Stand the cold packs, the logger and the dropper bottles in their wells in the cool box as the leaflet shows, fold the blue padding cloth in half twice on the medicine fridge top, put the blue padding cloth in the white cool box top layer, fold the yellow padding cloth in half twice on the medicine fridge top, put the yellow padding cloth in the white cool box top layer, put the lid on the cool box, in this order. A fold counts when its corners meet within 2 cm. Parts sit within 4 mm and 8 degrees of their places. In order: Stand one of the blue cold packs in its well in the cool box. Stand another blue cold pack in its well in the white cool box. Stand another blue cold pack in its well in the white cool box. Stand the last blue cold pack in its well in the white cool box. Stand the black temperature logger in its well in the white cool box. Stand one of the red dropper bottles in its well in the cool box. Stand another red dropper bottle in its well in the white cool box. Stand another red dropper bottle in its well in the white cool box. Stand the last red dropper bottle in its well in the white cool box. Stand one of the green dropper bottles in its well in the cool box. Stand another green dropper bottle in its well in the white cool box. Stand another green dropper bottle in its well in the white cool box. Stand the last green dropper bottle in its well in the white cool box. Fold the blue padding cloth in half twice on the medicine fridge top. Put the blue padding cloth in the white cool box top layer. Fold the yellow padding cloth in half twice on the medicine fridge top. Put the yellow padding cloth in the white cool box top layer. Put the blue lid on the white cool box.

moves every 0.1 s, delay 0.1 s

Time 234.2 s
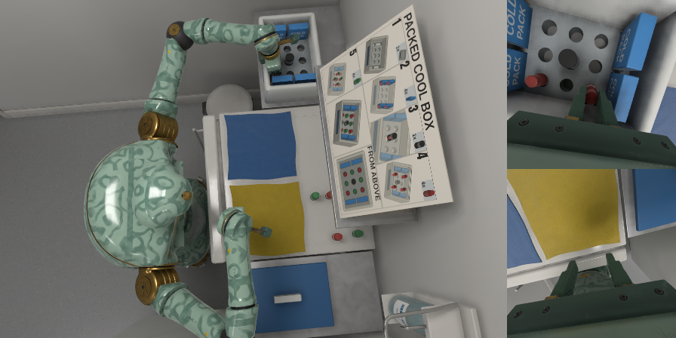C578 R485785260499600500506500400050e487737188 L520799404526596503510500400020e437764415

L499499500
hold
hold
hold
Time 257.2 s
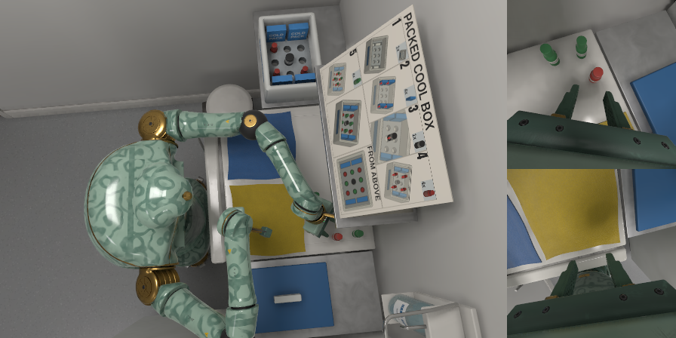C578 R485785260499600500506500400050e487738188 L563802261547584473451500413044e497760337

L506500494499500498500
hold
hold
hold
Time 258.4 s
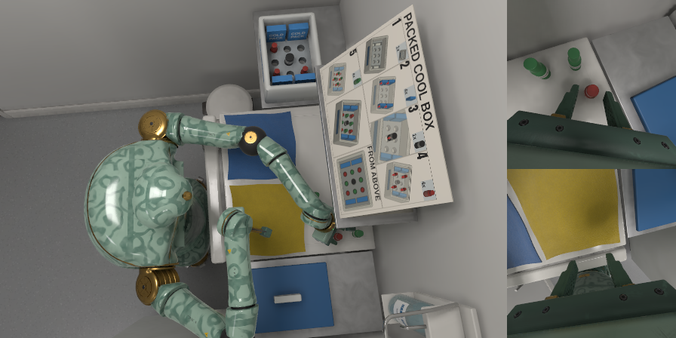C578 R485785260499600500506500400050e487738188 L570806256548583473451500413044e497765326

L505503497
L503502497
L501501499
L500500500500501500500
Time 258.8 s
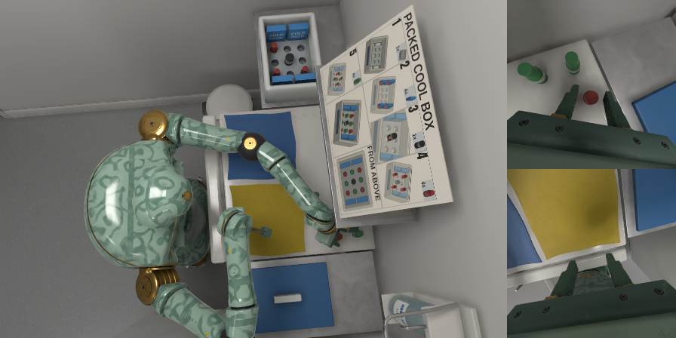C578 R485785260499600500506500400050e487738188 L572808255548583473451500413044e496767322

hold
L499499500
L499499500500500500460
L499499500500500500460
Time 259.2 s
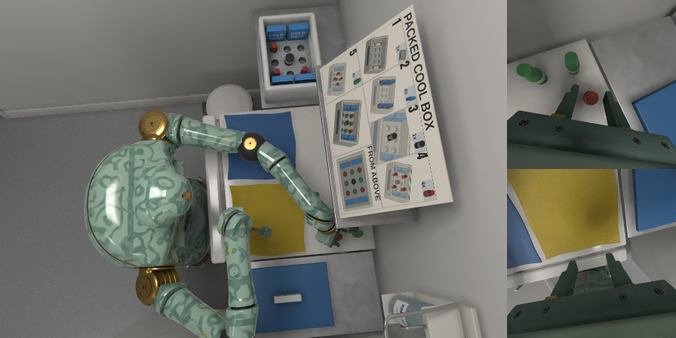C578 R485785260499600500506500400050e487738188 L572809255548583472450500413044e496767322

L499499500500500500471
hold
hold
hold
L494493502
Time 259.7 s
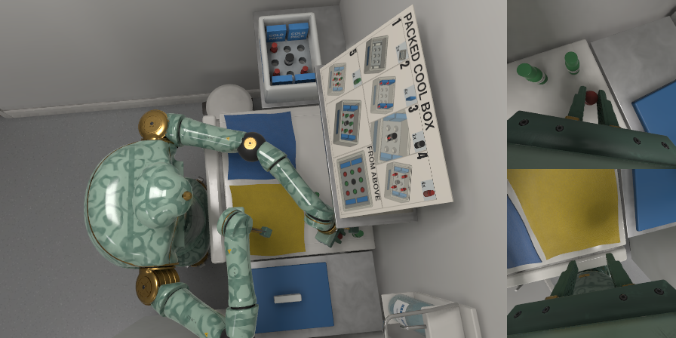C578 R485785260499600500506500400050e487738188 L572808255548583472450500413020e496767322

L487485505
L476482511
L467484514500500500500
L463485518
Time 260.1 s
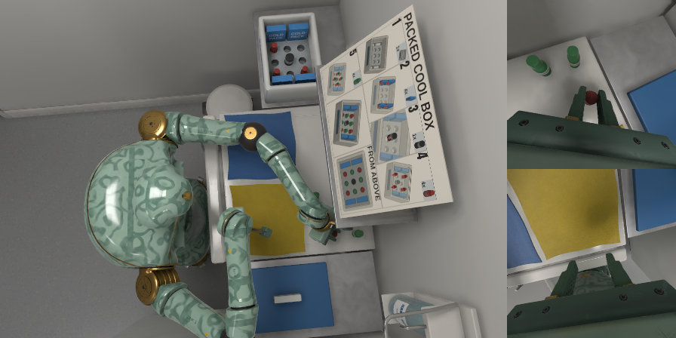C578 R485785260499600500506500400050e487738188 L565803257549583472450500413020e497763329

L463485520501499501500
L466484525501497501500
L471484529501495501500
L476483534500493500500
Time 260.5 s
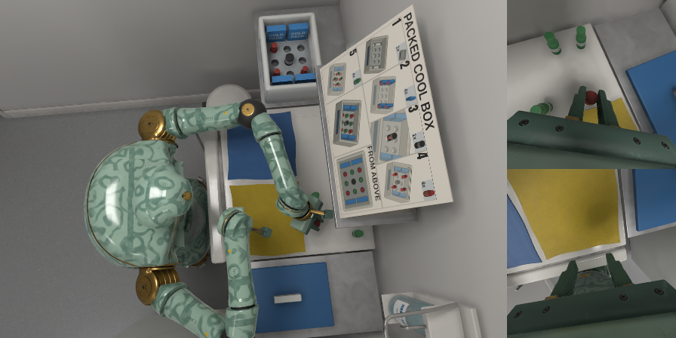C578 R485785260499600500506500400050e487738188 L552798264549583473452500412020e496756345

L480483536500492500500
L482482537500491501500
L482482538501491501500
L482483539501491500500
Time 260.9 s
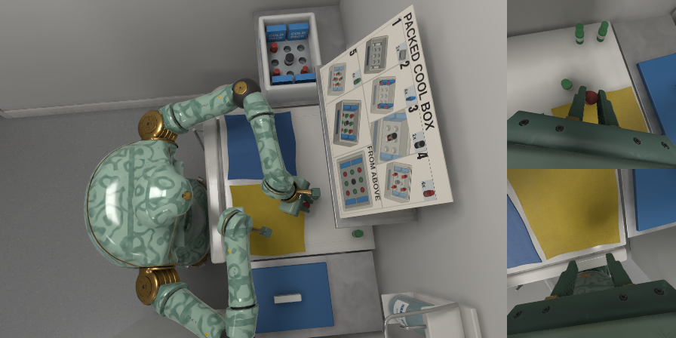C578 R485785260499600500506500400050e487738188 L542790281552583479463500407020e491750359

L483484539500491500500
L486485541500490501500
L488486542501489501500
L490487543501488501500
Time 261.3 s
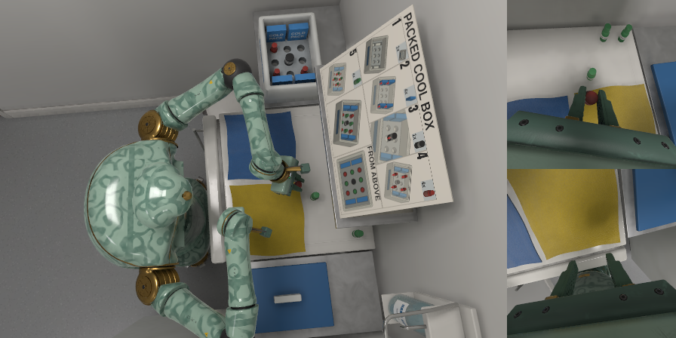C578 R485785260499600500506500400050e487738188 L535783297555582486476500403020e485745371

L491488543500487500500
L491489544500487500500
L490489544501487501500
L490488544501487501500
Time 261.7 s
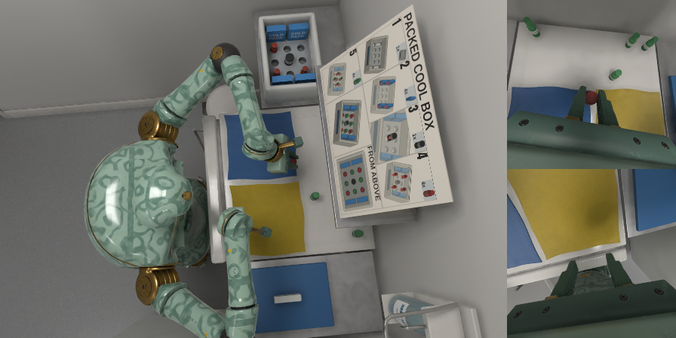C578 R485785260499600500506500400050e487738188 L531779315556582496493500400020e476743383

L491488543500487500500
L491488544500487500500
L491489544500487500500
L491489544501487500500e475497519
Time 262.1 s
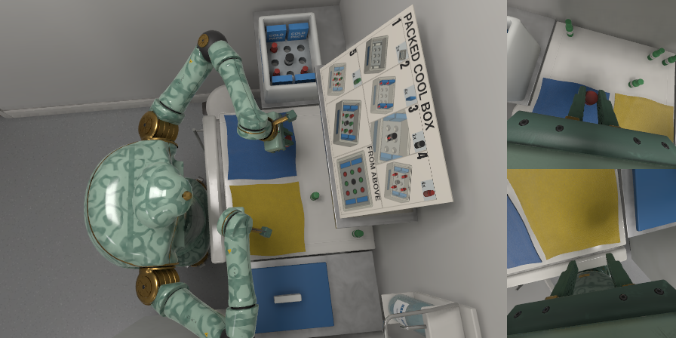C578 R485785260499600500506500400050e487738188 L527774333556583506512499401020e467742392

L493489544501488500500e475497517
L496490544500491501500
L500493544
L503495544500498500500
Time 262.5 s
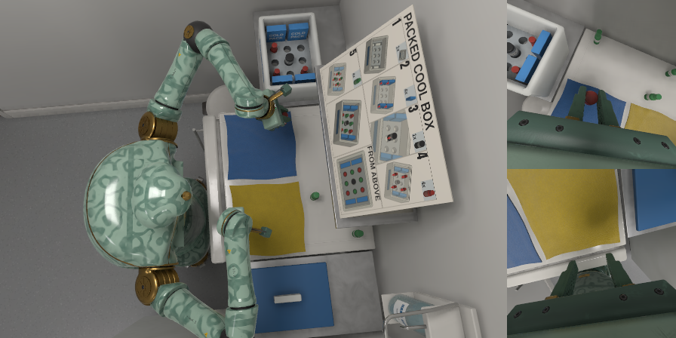C578 R485785260499600500506500400050e487737188 L524771351554583514526499403020e456742400

L506495544
L507494543
L507495542
L507495542
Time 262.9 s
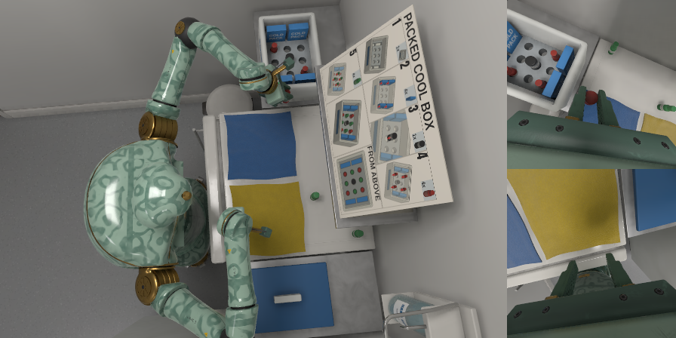C578 R485785260499600500506500400050e487737188 L527769370554583514527499404020e448748407

L507495542
L507496542
L507497542
L509498542
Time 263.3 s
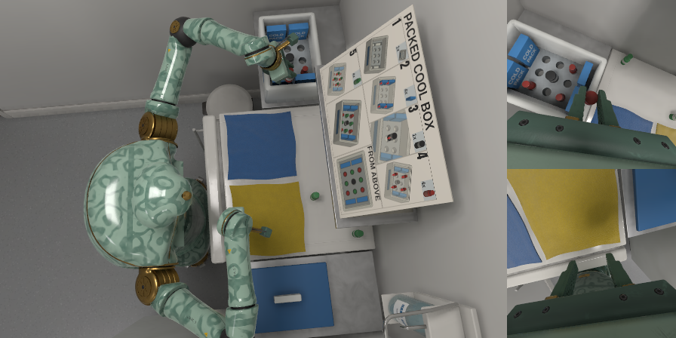C578 R485785260499600500506500400050e487737188 L529767388554583515527500404020e443752410

L510499542
L512500541
L513500541
L513501541
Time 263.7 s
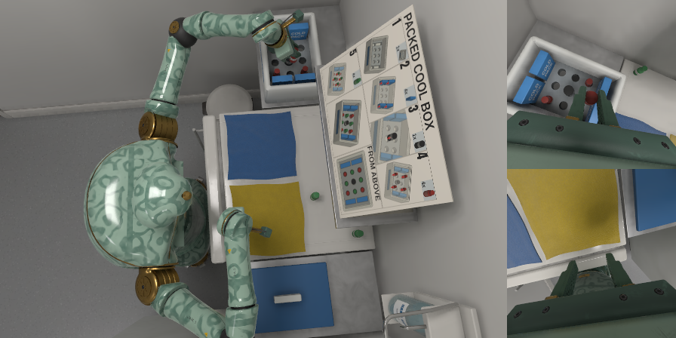C578 R485785260499600500506500400050e487737188 L534768406554583515527500404020e442755412

L513501540
L513504539
L513507537500500499500
L511516528
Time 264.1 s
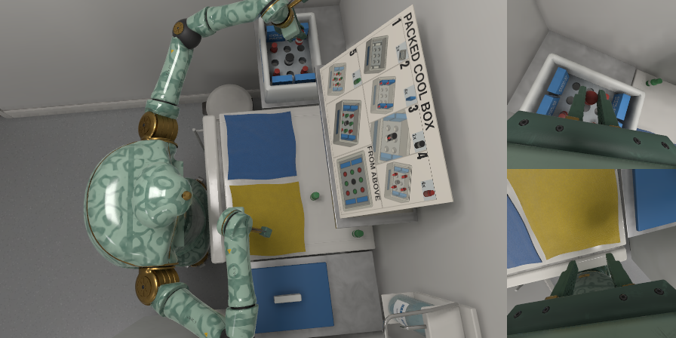C578 R485785260499600500506500400050e487737188 L539769423554583515527500404020e444755411

L509522518
L506521509
L503515504
L501512502
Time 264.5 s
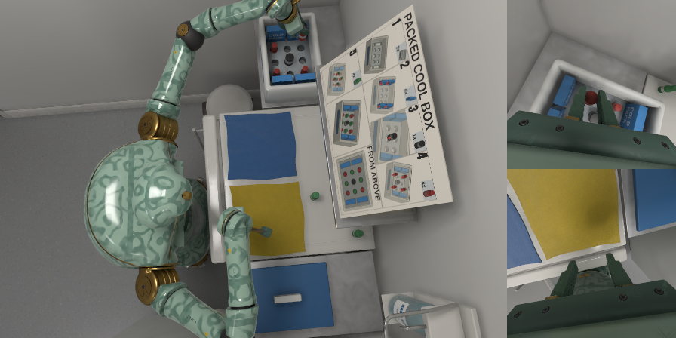C578 R485785260499600500506500400050e487737188 L542778431554583515527500404020e446758411

L501513501
L501514501
L501515501
L501514502
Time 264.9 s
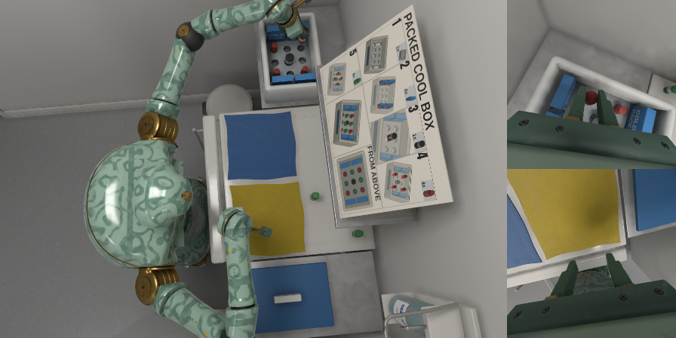C578 R485785260499600500506500400050e487737188 L543783431554583515527500404020e446761412

L501514502
L500514502
L500515501
L501515501
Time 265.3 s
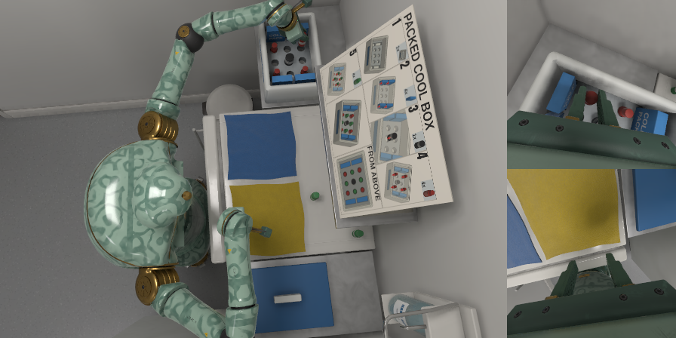C578 R485785260499600500506500400050e487737188 L543789432554583515527500404020e445763412

L501513501
L500508501
hold
hold
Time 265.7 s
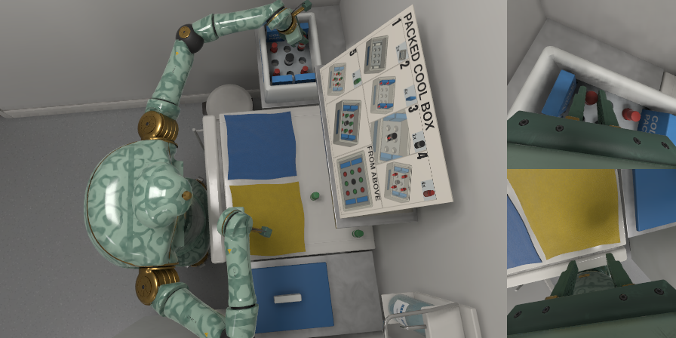C578 R485785260499600500506500400050e487737188 L544795433554583515527500404020e445765413

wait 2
L499501501
hold
L499502501
L499502500
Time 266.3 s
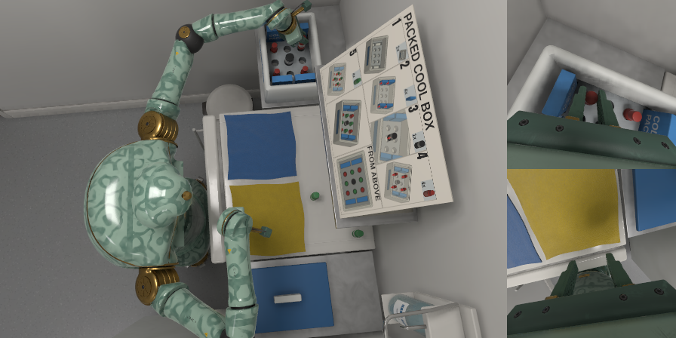C578 R485785260499600500506500400050e487737188 L544795433554583515527500404020e444765413

L499502500
L499502500
L500503500
L500503500
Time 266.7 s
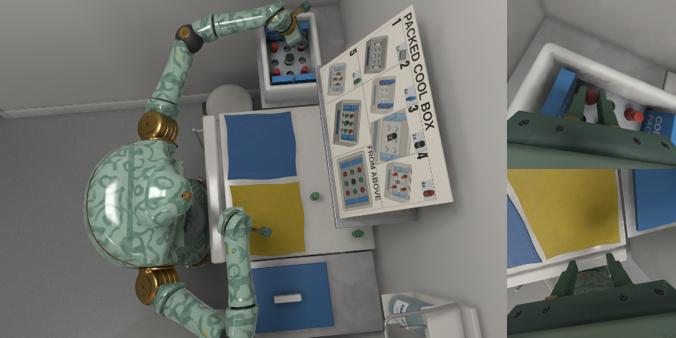C578 R485785260499600500506500400050e487737188 L543797433554583515527500404020e444766413

L499503500
L499503500
L499503500
L499503499
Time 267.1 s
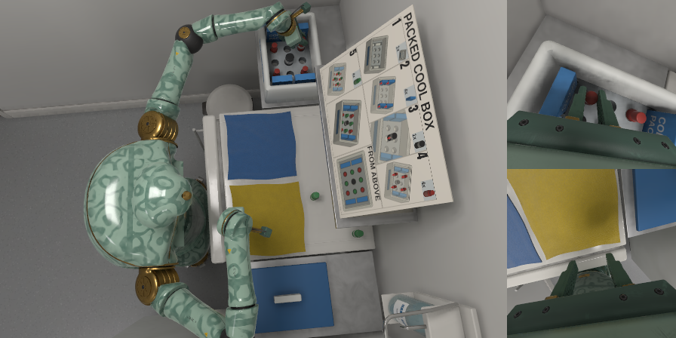C578 R485785260499600500506500400050e487737188 L543798433554583515527500404020e444766413

L499503499
L500502500
L500502500
L500502500
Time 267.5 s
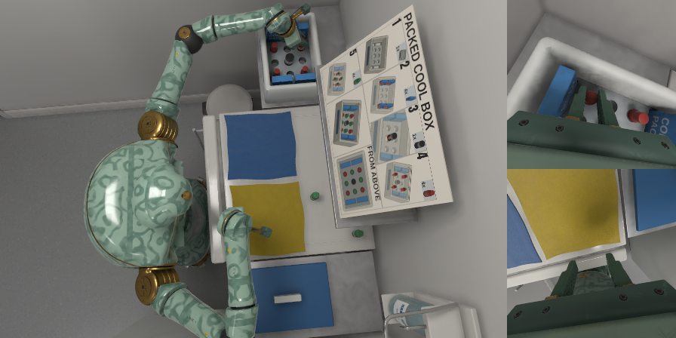C578 R485785260499600500506500400050e487737188 L543800433554583515527500404020e444767413

L499503500
L499503499
L499503499
L499503500
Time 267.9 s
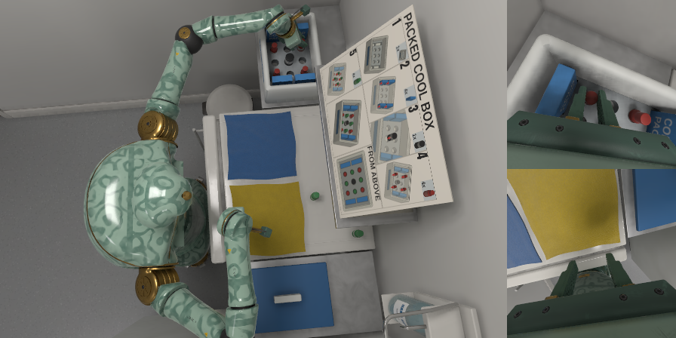C578 R485785260499600500506500400050e487737188 L543801433554583515527500404020e444768414

L499503500
L500503500
L500502500
L500502500
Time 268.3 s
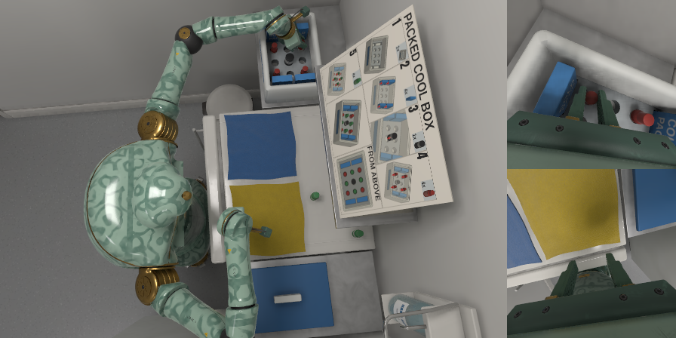C578 R485785260499600500506500400050e487737188 L543803433554583515527500404020e443768414

L499503500
L499503500
L499503500
hold
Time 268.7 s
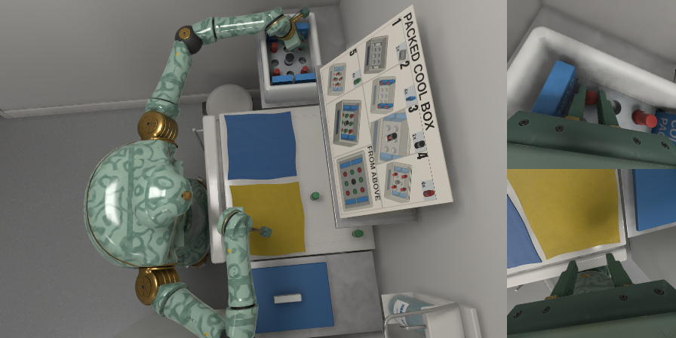C578 R485785260499600500506500400050e487737188 L543804433554583515527500404020e443768414

L500499500
hold
hold
hold
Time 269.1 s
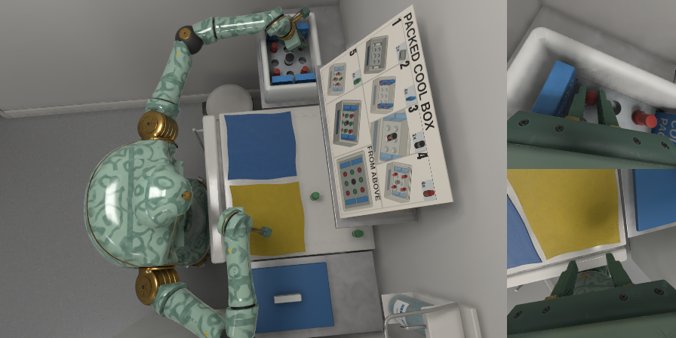C578 R485785260499600500506500400050e487737188 L544804433554583515527500404020e443768414

hold
hold
L499500499500500500510
L499500499500500500508
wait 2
